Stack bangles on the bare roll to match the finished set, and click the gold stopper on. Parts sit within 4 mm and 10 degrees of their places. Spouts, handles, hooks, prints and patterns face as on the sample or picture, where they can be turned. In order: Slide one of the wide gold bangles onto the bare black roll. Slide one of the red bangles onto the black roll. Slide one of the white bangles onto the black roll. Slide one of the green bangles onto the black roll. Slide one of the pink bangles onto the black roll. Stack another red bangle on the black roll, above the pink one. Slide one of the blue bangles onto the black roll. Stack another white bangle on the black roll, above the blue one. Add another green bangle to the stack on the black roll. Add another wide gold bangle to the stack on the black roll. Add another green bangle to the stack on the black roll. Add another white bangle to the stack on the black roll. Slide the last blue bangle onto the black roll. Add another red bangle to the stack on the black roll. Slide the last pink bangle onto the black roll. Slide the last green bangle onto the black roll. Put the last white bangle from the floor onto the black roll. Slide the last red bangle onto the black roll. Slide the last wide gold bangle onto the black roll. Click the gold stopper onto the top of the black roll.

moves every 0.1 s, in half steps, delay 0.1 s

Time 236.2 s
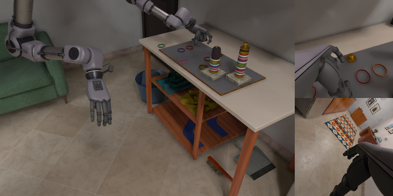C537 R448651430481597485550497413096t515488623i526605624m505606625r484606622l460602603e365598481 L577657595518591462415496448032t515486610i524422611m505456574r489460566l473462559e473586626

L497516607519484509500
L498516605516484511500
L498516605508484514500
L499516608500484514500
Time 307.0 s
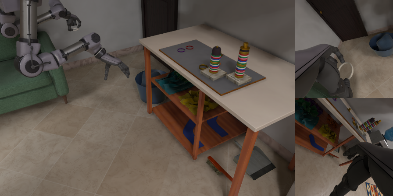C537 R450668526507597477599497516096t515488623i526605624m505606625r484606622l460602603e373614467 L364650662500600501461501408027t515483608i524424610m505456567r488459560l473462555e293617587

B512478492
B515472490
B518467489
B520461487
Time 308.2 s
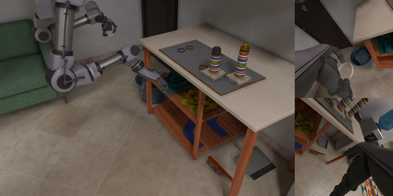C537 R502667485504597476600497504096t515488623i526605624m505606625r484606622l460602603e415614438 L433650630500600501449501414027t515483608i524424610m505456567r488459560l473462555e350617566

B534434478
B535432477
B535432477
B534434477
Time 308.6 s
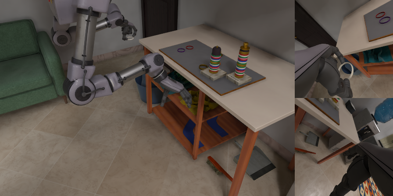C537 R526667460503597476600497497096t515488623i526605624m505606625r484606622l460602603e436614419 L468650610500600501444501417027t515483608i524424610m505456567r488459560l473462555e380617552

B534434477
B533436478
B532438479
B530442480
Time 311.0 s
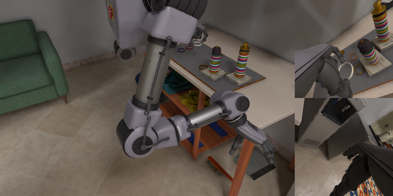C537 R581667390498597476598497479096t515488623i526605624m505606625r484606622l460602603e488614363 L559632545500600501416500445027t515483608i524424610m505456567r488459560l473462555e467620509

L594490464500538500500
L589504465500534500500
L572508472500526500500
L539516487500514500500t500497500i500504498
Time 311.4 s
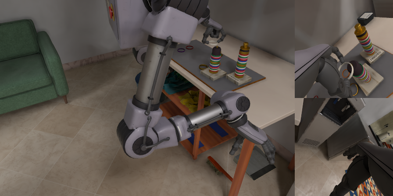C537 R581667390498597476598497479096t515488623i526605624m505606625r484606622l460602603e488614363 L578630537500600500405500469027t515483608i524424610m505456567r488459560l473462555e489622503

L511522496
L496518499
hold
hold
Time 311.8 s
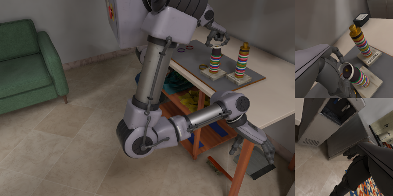C537 R581667390498597476598497479096t515488623i526605624m505606625r484606622l460602603e488614363 L580633536500600500404500472026t515482609i523426609m505456567r488459560l473462555e493622500

hold
hold
hold
L500500498
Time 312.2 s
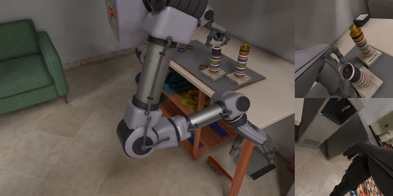C537 R581667390498597476598497479096t515488623i526605624m505606625r484606622l460602603e488614362 L581633536500600500404500472026t515482609i523426609m505456567r488459560l473462555e493622500

hold
hold
hold
L502508498494500499500
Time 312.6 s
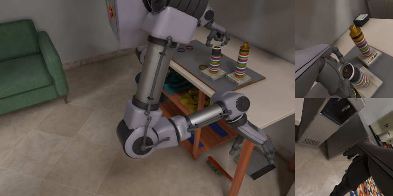C537 R581667390498597476598497479096t515488623i526605624m505606625r484606622l460602603e488614362 L581633536500600500404500472026t515482609i523426609m505456567r488459560l473462555e493622499

L505516497487500496500
L502524500477500494500
L500528502467500494500
L499532504463500493500
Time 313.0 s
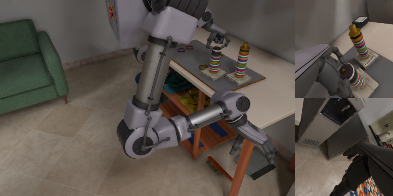C537 R581667390498597476598497479096t515488623i526605624m505606625r484606622l460602603e488614362 L581637535503599488404499472026t515482609i523426609m505456567r488459560l473462555e490622505

L499532504463500493500
L500524502467498494500
L498516500474498495500
L499510496t500496499i500502500
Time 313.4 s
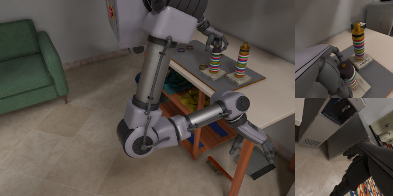C537 R581667390498597476598497479096t515488623i526605624m505606625r484606622l460602603e488614362 L582641536507593464404496472027t515483609i523426609m505456566r488459560l473462555e480618521

L499508496494500499500
L499506494498500500500
hold
hold
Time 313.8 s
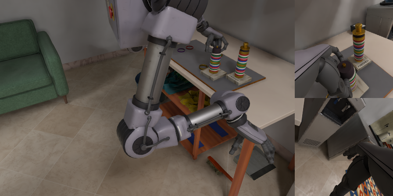C537 R581667390498597476598497479096t515488623i526605624m505606625r484606622l460602603e488614362 L582642536508592461404496472027t515483609i523426609m505456566r488459560l473462555e478617525

Lt500497499m500500501
L498504500t500499500i500501500
L493500517t500501500i500499500
L487500540
L479502571504500501500t500502500i500498500
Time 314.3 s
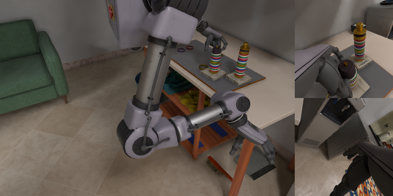C537 R581667389498597476598497479096t515488623i526605624m505606625r484606622l460602603e488614363 L581642538508592461404496472027t515483609i523426610m505456567r488459560l473462555e477616527

L475508595508500501500t500504502i500496502m500500503r500501503l500501502
L474520603512500502500m500500505r500501505l500501504
L475530605514500502500t500502501m500500506
L476534601514500502500r500500503l500500503
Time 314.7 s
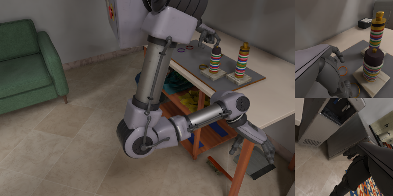C537 R581667390498597476598497479096t515488623i526605624m505606625r484606622l460602603e488614362 L576645557506594467404496472032t515486610i524422611m505456570r489460563l473463557e471606544

L476534601516500503500m500500503r500500502
L475534605518500503500
L475534605518500503500
L476532601516500503500
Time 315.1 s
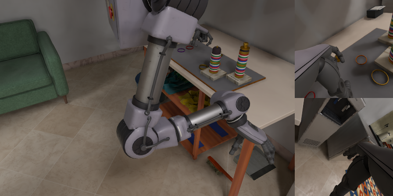C537 R581667390498597476598497479096t515488623i526605624m505606625r484606622l460602603e488614362 L571652580504597477404497472032t515486610i524422611m505456574r489460566l473462559e469598553

L476534603516500503500
L476534601516500503500
L476536603518500503500
L476536601518500503500
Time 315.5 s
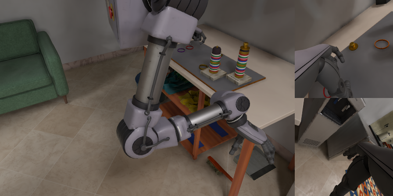C537 R581667390498597476598497479096t515488623i526605624m505606625r484606622l460602603e488614362 L565659602502599487404499472032t515486610i524422611m505456574r489460566l473462559e474596557

L477538595516500503500
L483538574514500502500
L489538551512500502500
L496526522508500501500
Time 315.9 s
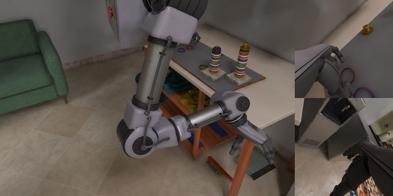C537 R581667390498597476598497479096t515488623i526605624m505606625r484606622l460602603e488614362 L561667620501600498404500473032t515486610i524422611m505456574r489460566l473462559e484595559

L499510506
hold
hold
hold
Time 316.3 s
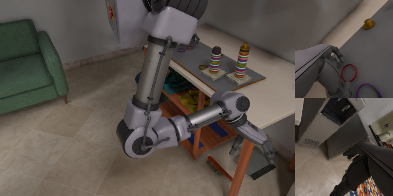C537 R581667390498597476598497479096t515488623i526605624m505606625r484606622l460602603e488614363 L561669622500600500404500473033t515486610i524422611m505456574r489460566l473462559e488595558

hold
hold
L502500498
hold
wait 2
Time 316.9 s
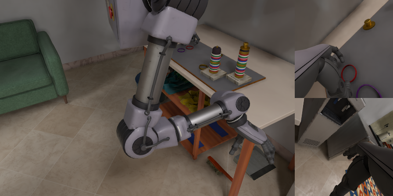C537 R581667390498597476598497479096t515488623i526605624m505606625r484606622l460602603e488614362 L561669622500600500404500473032t515486610i524422611m505456574r489460566l473462559e488596558

L500502500
L500506500
L500512498
L500518498
L500520500
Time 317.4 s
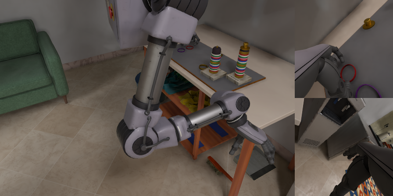C537 R581667390498597476598497479096t515488623i526605624m505606625r484606622l460602603e488614362 L561671622500600500404500473032t515486610i524422611m505456574r489460566l473462559e489596557

L500518500
hold
hold
Lt500499500
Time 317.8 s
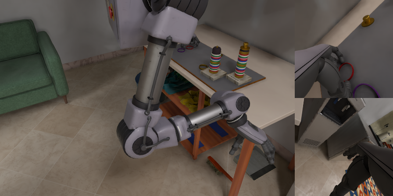C537 R581667390498597476598497479096t515488623i526605624m505606625r484606622l460602603e488614363 L561674622500600500404500473033t515487610i524422611m505456574r489460566l473462559e491596557

L500502500500498500500t501499500
Li500499500
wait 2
L500504500t500498499i500501499
L500506500t500495499i500505499
L500508500t500495499
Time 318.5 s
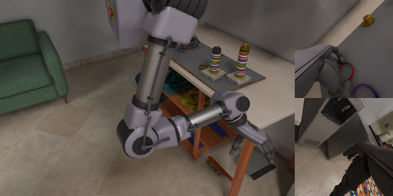C537 R581667390498597476598497479096t515488623i526605624m505606625r484606622l460602603e488614363 L561674622500600500404500472032t516486610i524422611m505456574r489460566l473462559e491596557

hold
Lt500499500i500501500
Lt500498500i500502500m500500497r500500497l500500498
Lt500497499i500503499
L496502497m500500497r500500497l500500497
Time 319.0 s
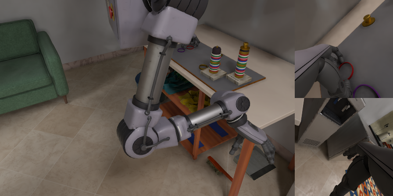C537 R581667390498597476598497479096t515488623i526605624m505606625r484606622l460602603e488614363 L562674622501600500404500472029t515484609i524424610m505456574r489460565l473462559e492596557

L497484495m500500497r500500497
L500462488t501496500i500504500m500500497l500500498
L509448463
L516446432i500504499m500500498r500499499l500499498
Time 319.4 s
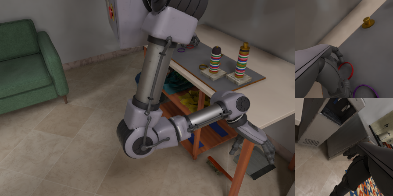C537 R581667390498597476598497479096t515488623i526605624m505606625r484606622l460602603e488614362 L561671621500600500404500472028t515484608i524424610m505456569r489460561l473462556e488596557

L522450410
L523448405
L525446405
L522448408
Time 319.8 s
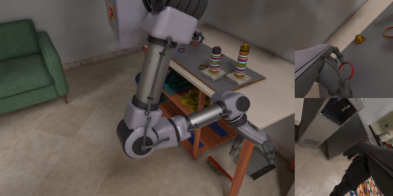C537 R581667390498597476598497479096t515488623i526605624m505606625r484606622l460602603e488614363 L565659604500600500404500472028t516483609i524425610m505456567r489459560l473461554e474598555

L522450408
L523450407
L523448407498502500500
L522448408
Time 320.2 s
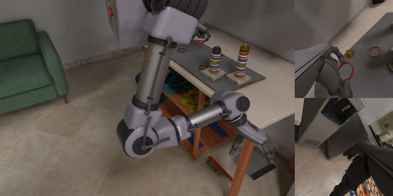C537 R581667390498597476598497479096t515488623i526605624m505606625r484606622l460602603e488614363 L570648585500600501404500471028t516483609i524425610m505456567r488459560l473461554e469601551

L523448407
L525450407
L525452407
L525454405
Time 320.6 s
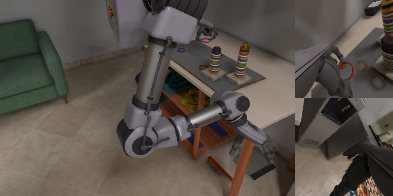C537 R581667390498597476598497479096t515488623i526605624m505606625r484606622l460602603e488614363 L574637565501600500404501472028t516483609i524425610m505456567r488459560l473461554e474609540

L526466401
L525480403
L522492410
L516502430
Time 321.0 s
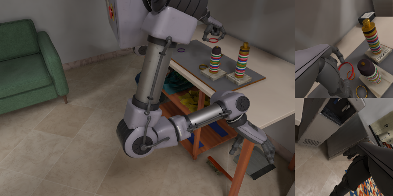C537 R581667390498597476598497479096t515488623i526605624m505606625r484606622l460602603e488614363 L579630545501600500404501472028t516483609i524425610m505456567r488459560l473461554e488620515

L509514463
L502524488
L498520502
hold
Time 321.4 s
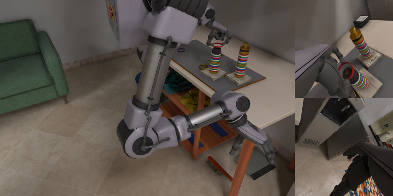C537 R581667390498597476598497479096t515488623i526605624m505606625r484606622l460602603e488614363 L582632535500600500404500472028t516483609i524425610m505456567r488459560l473461554e494622499

hold
hold
hold
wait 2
L500498500
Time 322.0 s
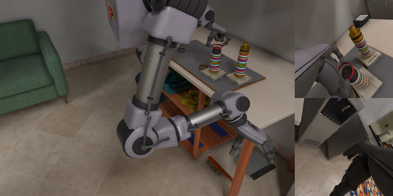C537 R581667390498597476598497479096t515488623i526605624m505606625r484606622l460602603e488614362 L581633536500600500404500472028t516483609i524425610m505456567r488459560l473461554e493622499

hold
hold
hold
L502506502496500499500
L502512502488500498500
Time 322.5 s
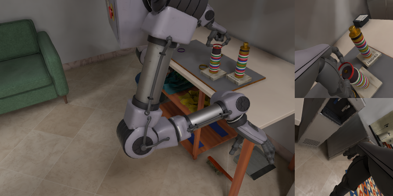C537 R581667390498597476598497479096t515488623i526605624m505606625r484606622l460602603e488614362 L581633536500600500404500472028t516483609i524425610m505456567r488459560l473461554e493622499

L499516504476500496500
L497518504467500494500
L497520504463498493500
L499520504461498493500
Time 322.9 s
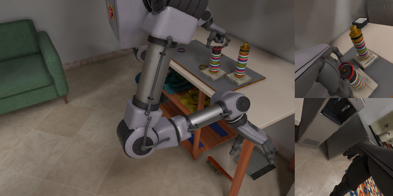C537 R581667390498597476598497479096t515488623i526605624m505606625r484606622l460602603e488614362 L582636535503599485404499472028t516483609i524425610m505456567r488459560l473461554e488621510

L500520502461498493500
L500518502461498491500
L500516502461498491500t500495499
L500514502465498494500
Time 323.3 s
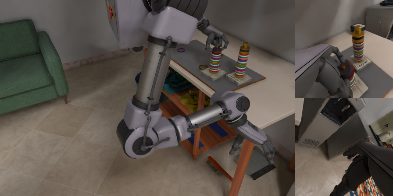C537 R581667390498597476598497479096t515488623i526605624m505606625r484606622l460602603e488614362 L582640535508591459404495472028t516483609i523425609m505456567r488459560l473461554e478616527

L500508502476498496500
hold
Li500503500
hold
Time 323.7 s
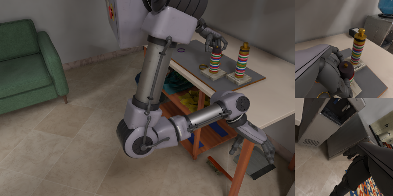C537 R581667390498597476598497479096t515488623i526605624m505606625r484606622l460602603e488614362 L582641535511582444404494472027t515483608i523426609m505456567r488459560l473461554e474612535

L500502498t500497500i500502500
Lt500499500i500501500
L498504500t500501500i500499500
L493502517
L485502538502500500500t500502500i500498500
L478514555514502502500
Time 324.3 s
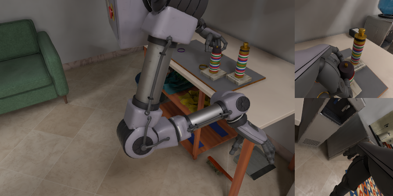C537 R581667390498597476598497479096t515488623i526605624m505606625r484606622l460602603e488614363 L581641536511582443404494472028t516483608i523425610m505456567r488459560l473461554e473611536

L475530559526502505500t500503502i500497502m500500503r500500502l500501502
L476548543533502506500m500500505r500501504l500501504
L479560527537502507500m500500505r500501505l500501504
L483564517539502507500m500500504l500500503
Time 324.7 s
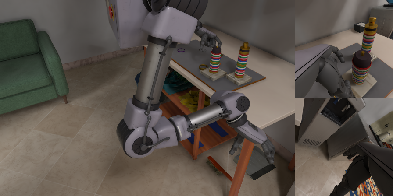C537 R581667390498597476598497479096t515488623i526605624m505606625r484606622l460602603e488614362 L576647547508590456404495472031t515486610i524422611m505456570r489459562l473462556e470608540

L485562518539500507500l500500502
L487562516539500507500r500500501
L487558514537500507500m500500501
L490550508532500506500
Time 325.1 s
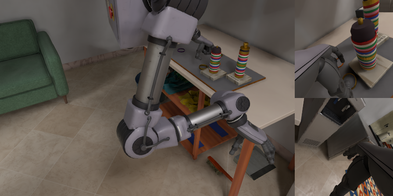C537 R581667390498597476598497479096t515488623i526605624m505606625r484606622l460602603e488614363 L573660552504598482404499472032t515486610i524422612m505456574r489460565l473462559e471615527

L493540505524500504500
L498522502514500502500
hold
hold
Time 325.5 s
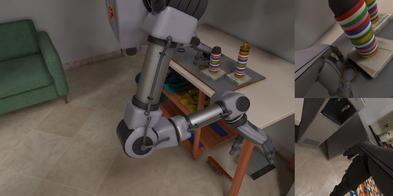C537 R581667390498597476598497479096t515488623i526605624m505606625r484606622l460602603e488614363 L571669554500600500404500472032t515486610i524422612m505456574r489460566l473462559e473619518

hold
L500512500
L500522500
L500524498
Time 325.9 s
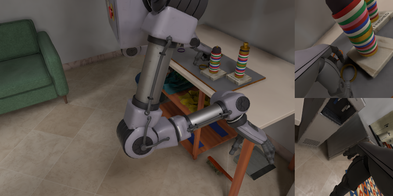C537 R581667390498597476598497479096t515488623i526605624m505606625r484606622l460602603e488614363 L571670554500600500404500472032t515486610i524422612m505456574r489460566l473462559e473619517

L500520500
L500512500
hold
Lt500499500
Li500499500
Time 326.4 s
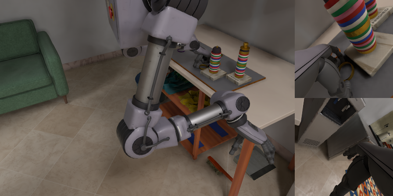C537 R581667390498597476598497479096t515488623i526605624m505606625r484606622l460602603e488614363 L571673554500600500404500472032t516486610i524422611m505456574r489460566l473462559e474619516

Lt500498498i500501498
L500504500t500494498i500504498
L500506500i500505499
Lt500497500i500502500
L498504500m500500499r500500499l500500499
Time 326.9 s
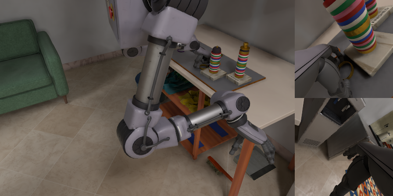C537 R581667390498597476598497479096t515488623i526605624m505606625r484606622l460602603e488614363 L572674554501600500404501472029t515484608i524424610m505456574r489460566l473462559e474619516

Li500502499m500500497r500500497l500500498
Lt501496499i500504499l500500497
Lm500500497r500500497
L498500500t500496500m500500497r500500497l500500498
L498484500
L498462500m500500497r500499498l500499498
